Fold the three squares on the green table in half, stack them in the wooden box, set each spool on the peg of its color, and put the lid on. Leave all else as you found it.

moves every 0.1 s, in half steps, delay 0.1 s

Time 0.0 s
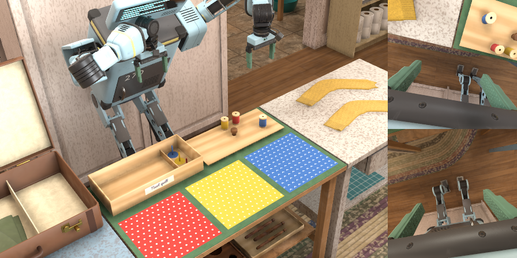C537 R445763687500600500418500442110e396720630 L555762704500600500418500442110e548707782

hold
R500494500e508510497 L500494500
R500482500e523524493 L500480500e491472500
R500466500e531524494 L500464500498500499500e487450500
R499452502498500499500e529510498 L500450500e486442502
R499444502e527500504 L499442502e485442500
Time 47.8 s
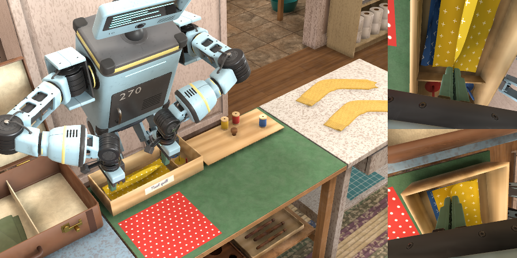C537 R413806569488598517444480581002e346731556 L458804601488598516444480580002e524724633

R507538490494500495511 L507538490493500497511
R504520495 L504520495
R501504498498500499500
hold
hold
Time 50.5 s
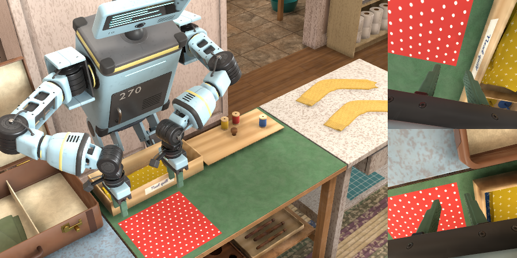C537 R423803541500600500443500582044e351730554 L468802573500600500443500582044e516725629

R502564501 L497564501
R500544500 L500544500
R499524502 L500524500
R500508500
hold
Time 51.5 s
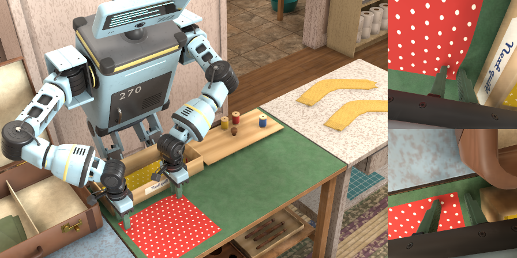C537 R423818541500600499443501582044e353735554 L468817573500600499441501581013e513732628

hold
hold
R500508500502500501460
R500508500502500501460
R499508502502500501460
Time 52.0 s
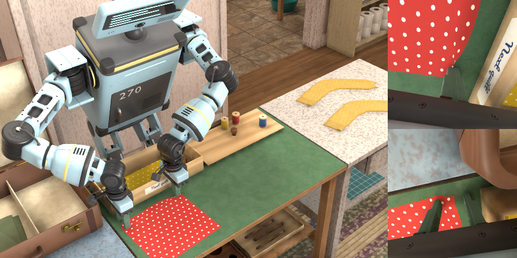C537 R424818541501600499443501582033e353735554 L468817573500600499441501581000e513732628

hold
hold
hold
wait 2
L499504502502500501510
L499502502502500501520
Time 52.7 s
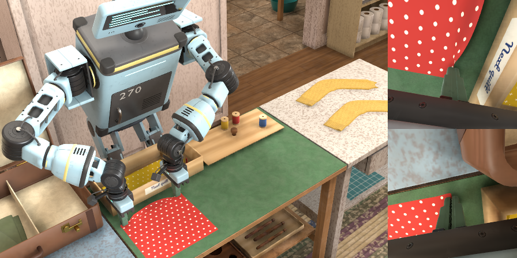C537 R424818541501600499443502582002e353735554 L468817573500600500442500581000e513732628

L499500502
L500496500500500500513
L502482496
L503464493500500500512
L507440490
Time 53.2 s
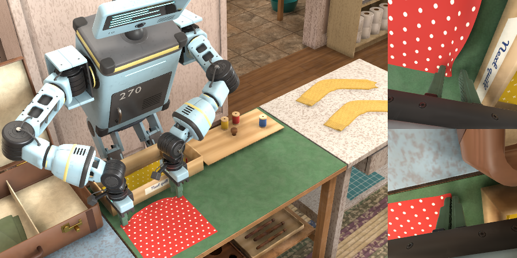C537 R424818541501600499443501582002e353735554 L468814573500600500442500581033e514732628

L508426488501500498506e505454504
L507434490e501458503
L504454491e501474503
Re503496499 L503476495e500490500
L501492498e500498500
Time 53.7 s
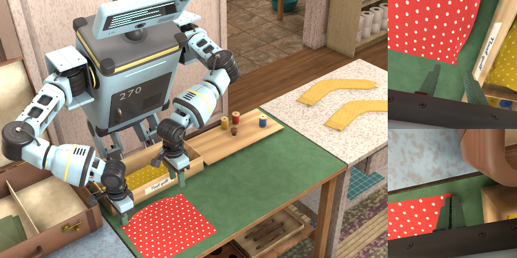C537 R424818541501600499443501582002e353735554 L470799570500600500442500581044e515722629

Le500500500
hold
L500504500
L498524499500502500500
L496550500
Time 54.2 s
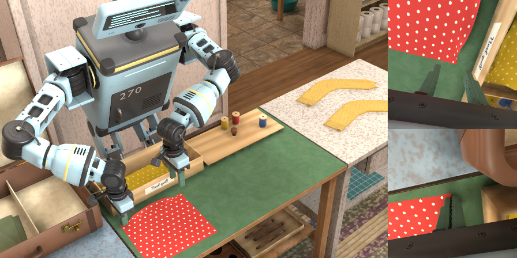C537 R424818541501600499443501582002e354734554 L470799570500600500442500581044e515722629

L496568500500502500500
L498574499e489540495
L501564498e490532498
L500544500e494522499
L500524500
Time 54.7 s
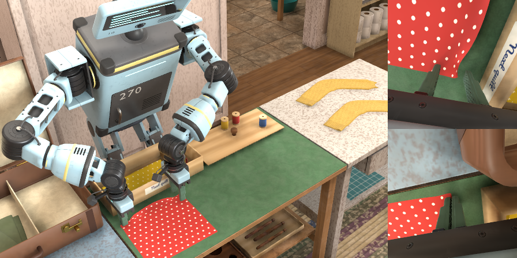C537 R424818541501600499443501582002e354734554 L469816570500600500443500582044e512732627

hold
hold
L500508500502502501460
L500508500502502501460
L497508501502500501462
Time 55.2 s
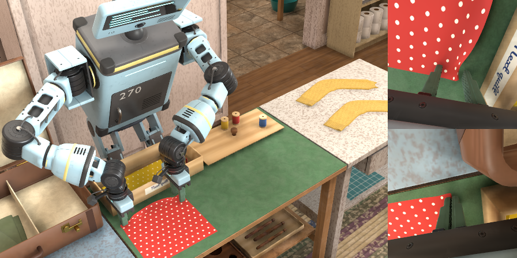C537 R424818541501600499443501582002e354734554 L470817570500600499443501582031e512733627

hold
hold
L498508504
hold
hold
R495484502 L498484504
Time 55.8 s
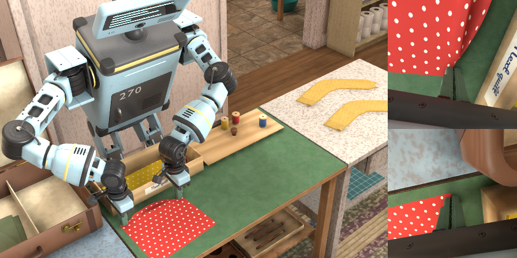C537 R424818541501600499443501582002e354734554 L469817570500600499443501582002e512733627

R495456502504502502500 L498456504
R500420500502502501500 L500420500502502501500
R501400503501502503500 L500402500e510442507
R499394502501502503500 L500394500504502502500e506438507
R500392500504502502500 L497392501e503442508
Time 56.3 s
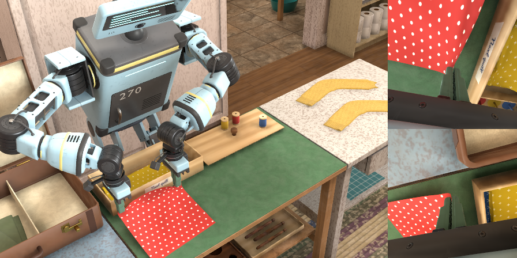C537 R424800541500600500444500583002e351729554 L469799570500600501444499583002e514724628

R500394500504502502500 L497394501502502501500e504448511
R500392500503502503500 L498394499501502503500e499444511
R500394500 L500396500503502503500
R500394500502502501500 L500394500
R499394502502504501500e511456505 L498392499502502501500
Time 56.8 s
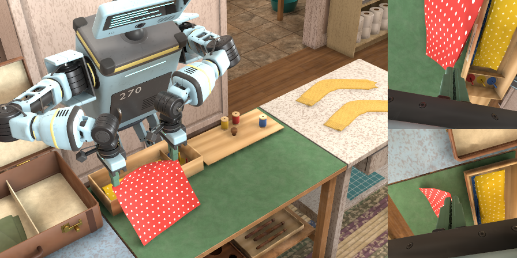C537 R424770541498600502445497584002e350719556 L469769570498600502446497584002e515709631

R500394504503502503500 L497396503504502502500
R498396519505500504500 L493404519505500503500e488454512
R494408537508500506500 L491420540509498504500e502456521
R489432563514498508500 L484454569514496508500e526472525
R484458583517494512500 L480490592517494510500e545490527
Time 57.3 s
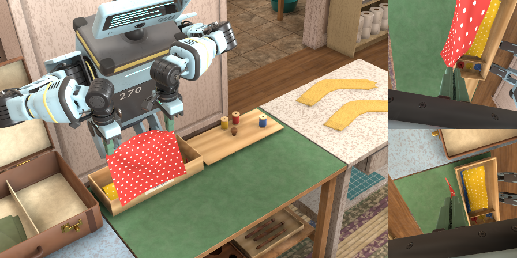C537 R423743547495600507446491584002e352707557 L467744576495600507446491584002e513697635

R486476577515494511500 L483506585516494509500e546498525
R491488558512496508500 L486510564512496508500
R495496531 L490508535
L496504509504500502500
R498500499502500501500 L498500499
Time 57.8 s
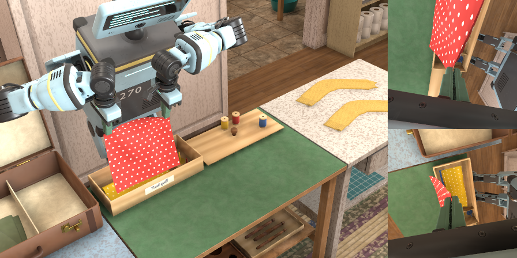C537 R420738562488598517444480580002e353704558 L464745593489598517444480580002e522696640

hold
R500502500
hold
hold
hold
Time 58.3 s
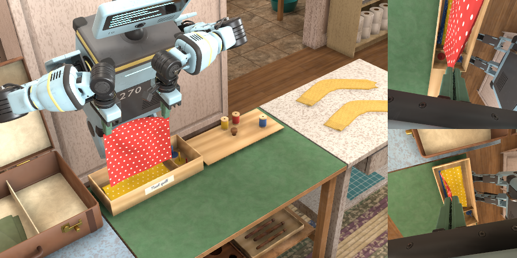C537 R420738562488598517444479580002e353704558 L464745593488598517444479580002e522696640

hold
hold
hold
hold
hold
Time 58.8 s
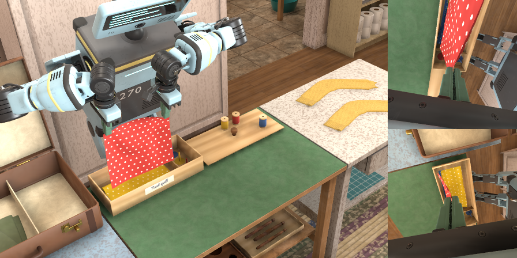C537 R420738562488598517444479580002e353704558 L464745593488598517444479580002e522696640

hold
hold
hold
hold
hold
hold
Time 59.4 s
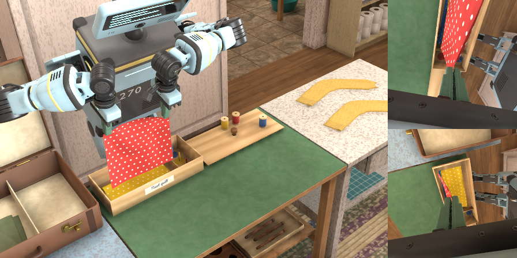C537 R420738562488598517444479580002e353704558 L464745593488598517444479580002e522696640

hold
R497524505502500501500 L497524505502500501500
R494550513505500503500 L494550513505500504500
R489574519508500506500 L488576521508500506500e517540492
R483588527510500507500 L483588527510500507500e515544491
R476584537512500508500e480534500 L476586537512500508500e518546490
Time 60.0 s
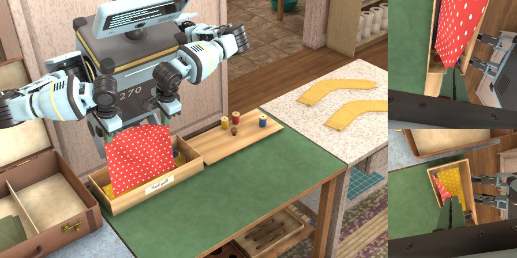C537 R419748565486597520445475579002e352708557 L462754596486597520445475580002e524701639

R468572545514500508500e479528502 L470572546513498510500e512544492
R466566550514500508500e481528502 L466566550513500510500
R464568550514500508500e479530503 L468568551514500508500
R467570544512500508500 L468570547512500508500
R471570539510500507500 L472570542510500507500
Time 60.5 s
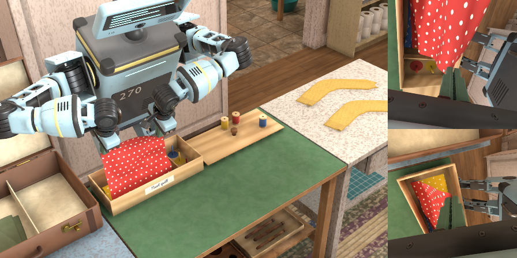C537 R409770578477592532447460575002e346717557 L453777609478592532447461575002e527713636

R478562534508500506500 L477562536508500506500
R482548525505500504500 L481550527505500504500
R489528515 L489528515503500503500
hold
hold
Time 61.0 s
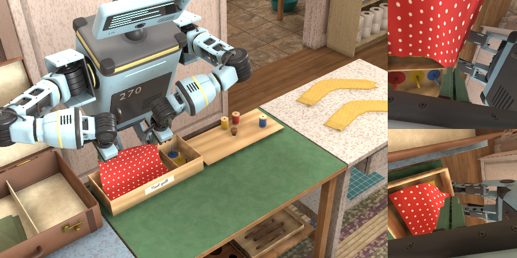C537 R404783585474589537449455573002e343724558 L448790616474589537449454573002e527724635

hold
hold
hold
R503500499
hold
hold
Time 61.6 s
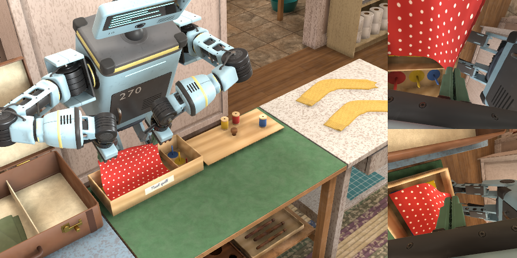C537 R405783585474589537449455573002e344724558 L448790616474589537449454573002e527724635

hold
hold
hold
hold
hold
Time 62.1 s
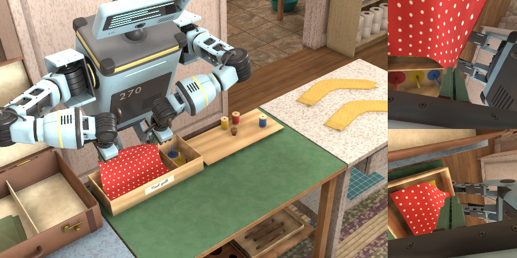C537 R405783585474589537449455573002e344724558 L448790616474589537449454573002e527724635

hold
hold
hold
hold
hold
hold
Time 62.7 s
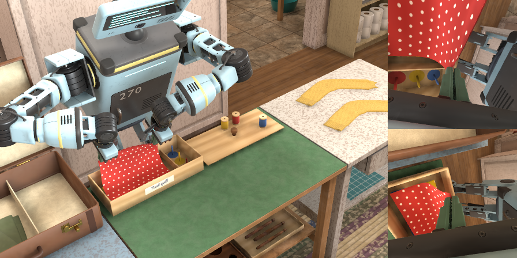C537 R405783585474589537449455573002e344724558 L448790616474589537449454573002e527724635

hold
hold
hold
hold
hold
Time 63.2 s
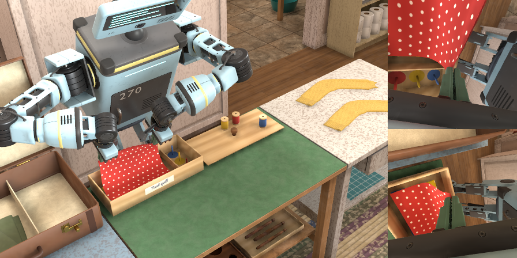C537 R405783585474589537449455573002e344724558 L448790616474589537449454573002e527724635

hold
R511516481494500495500 L511504481492500494500e493486497
R522534462487500490500 L522510462485500489500e492474498
R529550447481500485500 L528518449479498484500
R534560441475498482500 L533528443475498482500
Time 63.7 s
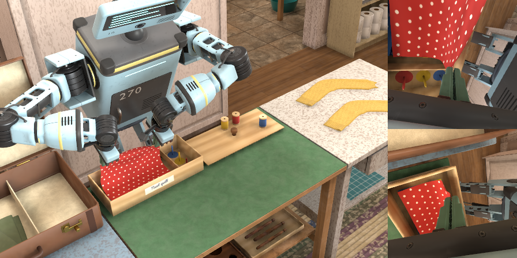C537 R407786581477592533447460575002e344725557 L451791612477592533447460575002e526721634

R534566445473498481500 L534542445475500482500
R533564451475500482500 L533552451474500484500
R526560462479500484500 L526554462478500486500
R520554470483500488500e506512496 L520552472483500488500e486508492
R514548480488500492500 L513548482490500493500e488510492
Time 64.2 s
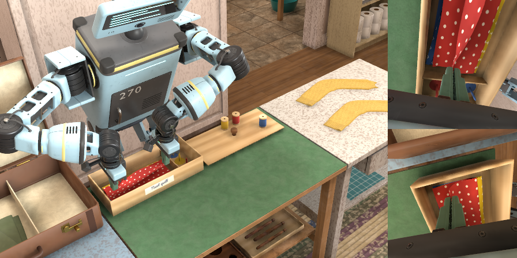C537 R416803567492599512442485580002e346730556 L459802599492599512442486581002e523721633

R509538489494500495511 L508540488493502497511
R504522495 L504522495
L501504498
R500498500498500499500
hold
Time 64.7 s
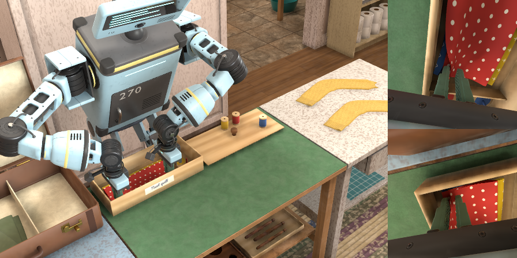C537 R418812564495600507442492581013e348732556 L461811596495600506443492582013e521723631

hold
hold
hold
hold
hold
R500478500 L500478500
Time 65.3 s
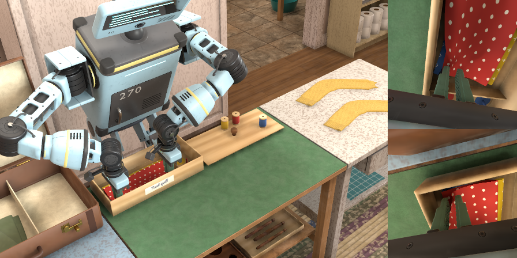C537 R418811564496600506442493581013e348732556 L461810596495600506443492581013e521723631

R501452498 L503452499499498497500
R503424495498500499500 L504426500
R503414493496500498503 L510418507499494497505e516446518
R507430485 L527438528501482498500e532448530
R510456478 L543468550503472497503
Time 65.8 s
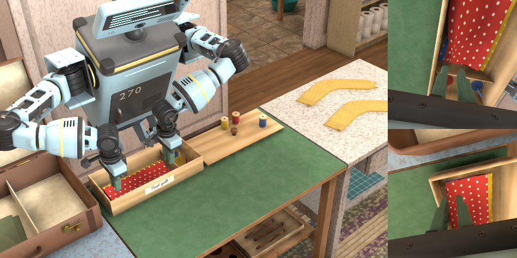C537 R418795563497600504442495581016e345727557 L463794597497600505439495579018e523714634

R514474474500500500500 L552490559505466498500
R514484474498500499503 L553500562507464499503
R513488473 L551500561505466498500e547486546
R512488475e511490496 L551502561505466498503e546482549
R512486475 L553502562505466498500
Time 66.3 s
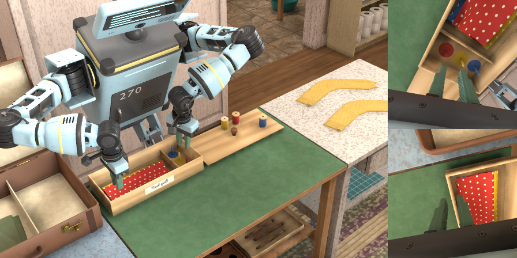C537 R422789556497600504442496581019e347724556 L477792613497600508417493556027e537708646

R514484474498502499500 L553500562505466498503
R512488475 L551502561505464498500
R512488475498500499504 L551502561506464496503e539490560
R512488475 L550502563506466496500e537490563
R513486473 L551502561505466498503e538496570
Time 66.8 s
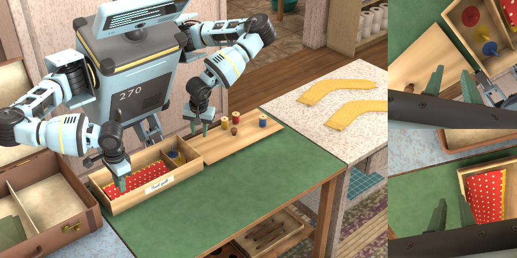C537 R425785549498600503442497582023e350722555 L491793630496599511403493525033e549705662

R514486474498500499500 L551502561505466498500e535500573
R513486475 L551502561505466498504e532500579
R510486474498500499500 L549502562505466498500e533514586
R510486474498500499504 L549500560505466498503e534530595
R512488475 L551502561508466497500e534540604
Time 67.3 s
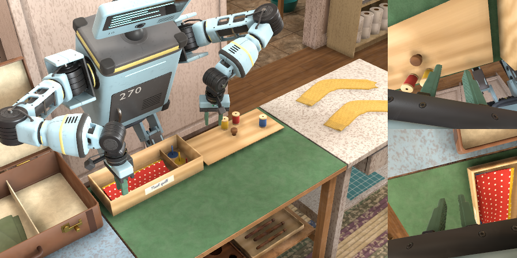C537 R428781541499600501442498582023e354721554 L505793646493599514400494492043e559706684

R513486475498500499504 L551502561508466497503e526548607
R513486475 L549502560505466498500e515542612
R512488475 L549502560505466498503e504538612
R510490474 L549504560506466496500e496544610
R512484475499500497503 L547500557506468496500e488544607
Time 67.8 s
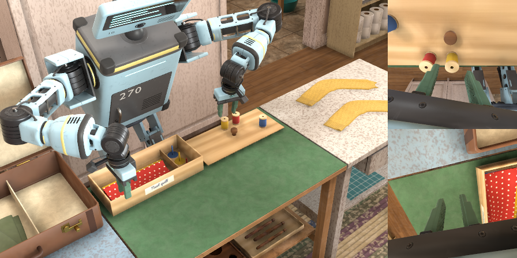C537 R431778534499600501442499582027e358719553 L519794663490598516408497460049e565718714

R509490480 L539502549505472498500
R508490484498502499500 L532500537503478497500
L517500521
R502500496
L500502500500500500500
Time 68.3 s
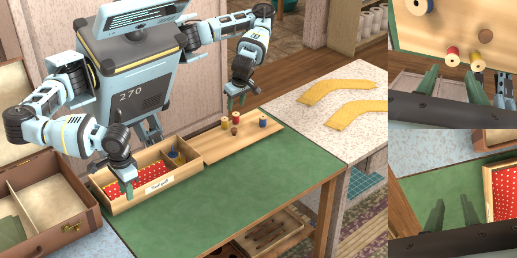C537 R433775530500600500443500582030e360719552 L527794673488598517418500443049e560726735

hold
L500500500
hold
R499500502
hold
hold
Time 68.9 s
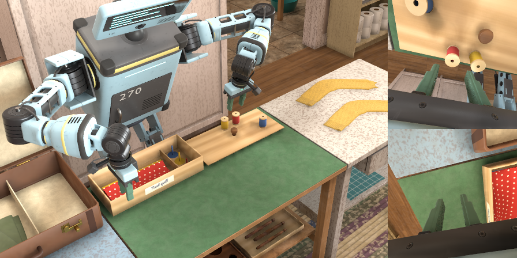C537 R433775530500600500443500582030e360719552 L527794673488598517418500443049e560726735

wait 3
L502514501
L502528501
R500502500 L501538503
L501540503500500500497
L501536503
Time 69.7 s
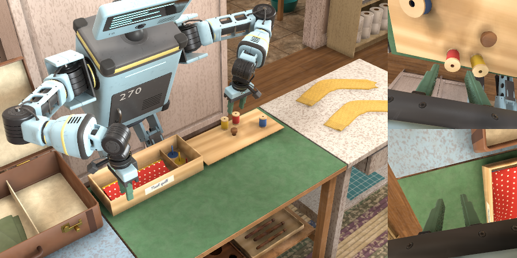C537 R433775530500600500443500582030e360719552 L528799673488598517418500443049e561728734

L500530500e501514498
L500518500
hold
hold
L500498500500500500460
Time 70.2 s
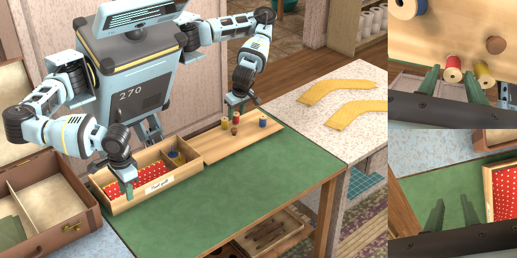C537 R433776530500600500443500582030e360718552 L528806674488598517418500443046e561730733

L500500500500500500460
L500500500500500500461
hold
hold
hold
L499478497
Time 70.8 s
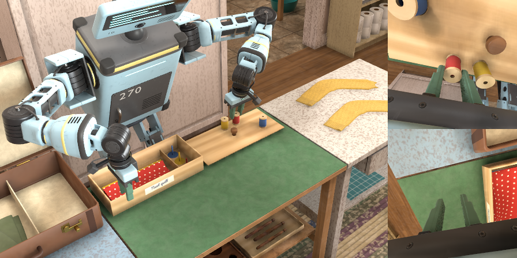C537 R433776530500600500443500582030e360718552 L528806674488598517418500443030e561730733

L496454494
L492430488
L486420478
L471438458
R500500500 L457464436e524458401
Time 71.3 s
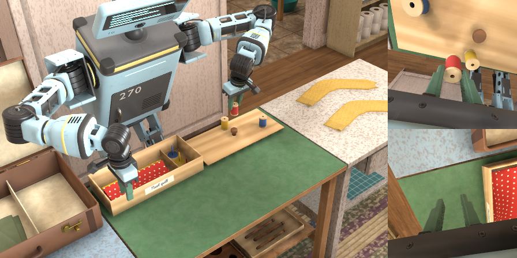C537 R433775530500600500443500582030e360718552 L525790670488598517418500443030e561727732

L448484421e519458377
L445496418e510470373
L444504417
L444504417498498499500
L444504417
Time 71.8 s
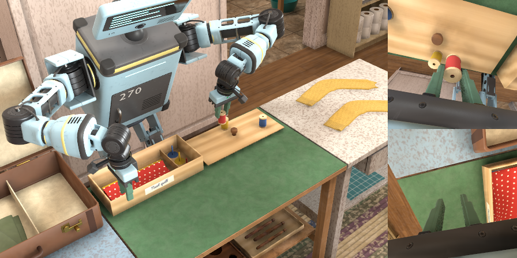C537 R433775530500600500443500582030e360719552 L511787648488598518418500443030e565718701

L445504418
L445504418e469494400
L445504420e461494403
L446504420e458498410
L447504423
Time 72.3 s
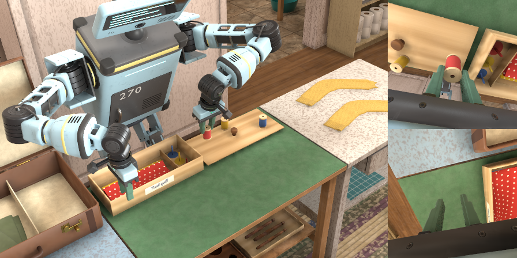C537 R433775530500600500443500582030e360718553 L497788628488598517418500442030e557716670

L457502436
L469502453
L485502475498500499500
hold
L500498500
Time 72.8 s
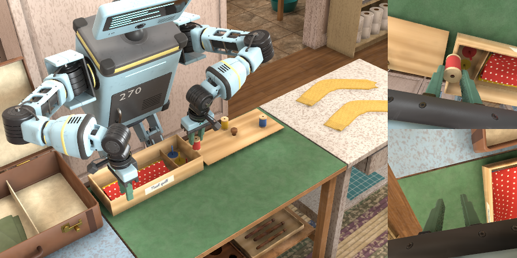C537 R433775530500600500443500582030e360719552 L487789613488598517418500443030e548717655

hold
L500500500
hold
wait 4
L479498488
L458498476
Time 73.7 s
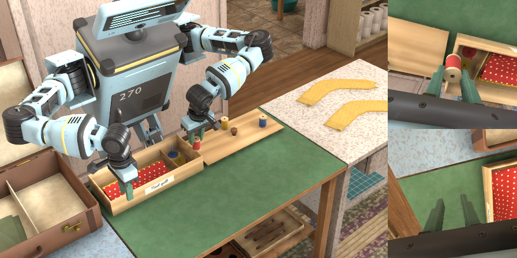C537 R433775530500600500443500582030e360719552 L487789613488598517418500443030e548717655

L451510473
L459522479e469508466
L477536487e481516478
L494546495e491524487
L499552502e495528491
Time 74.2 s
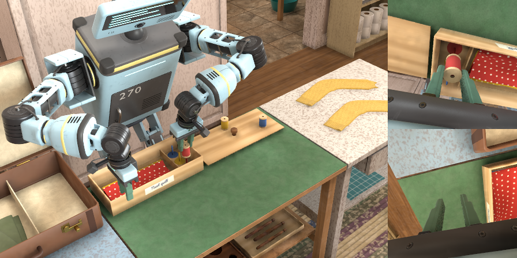C537 R433775530500600500443500582030e360718553 L477793608488598517418500442030e540720646

L502546501
L500546500
L502542501
L500524500
L500508500
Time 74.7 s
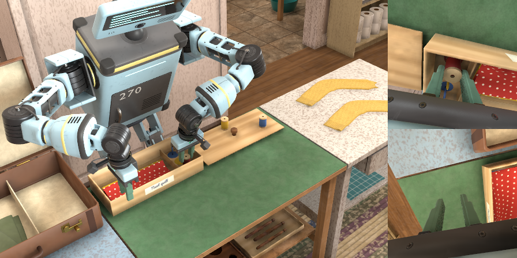C537 R433775530500600500443500582030e360718552 L476806608488598517418500442030e540727644

hold
hold
hold
hold
hold
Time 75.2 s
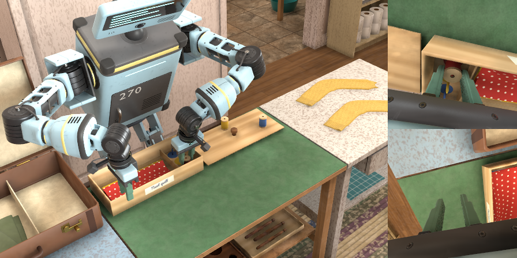C537 R433775530500600500443500582030e360718552 L476807608488598517418500442030e540728644

L500500500500502500510
L500500500500502500509
L500500500500500500500
hold
L500492500
L500476500
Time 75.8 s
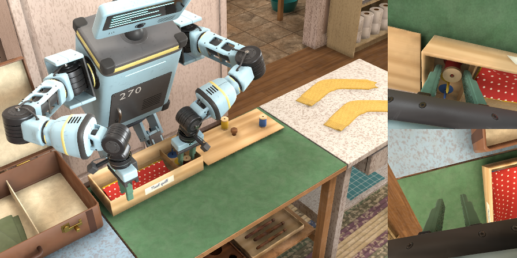C537 R433775530500600500443500582030e360718552 L476807608488598517418500443039e540728644

L503454503
L509430513e512458517
L521426532502500501503e526450534
L539456560
L555486580504500502500
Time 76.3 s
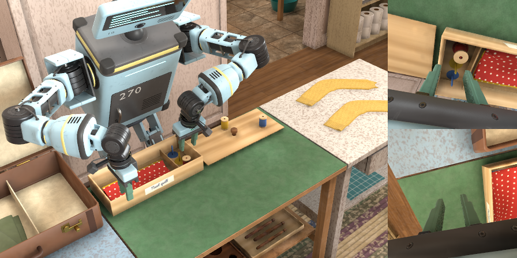C537 R433775530500600500443500582030e360718552 L480792613488598517418500443042e543719649

L562502590
L562504590504500502504
L560504589503500503500e551500600
L560502589503500503500e542502605
L560502589505500503500e536506609
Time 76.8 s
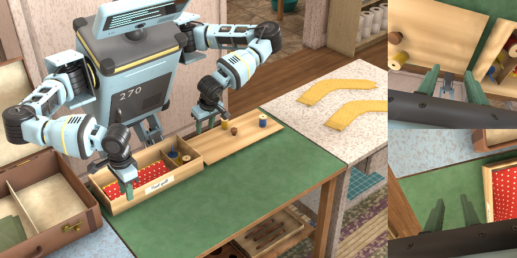C537 R433776530500600500443500582030e360719552 L497792637486597519418499443046e559718673

L560504589505500503503e528510616
L560504589e521514626
L555502580502500501500e510512621
L544504567504500502500e501512597
L530502545e495512564
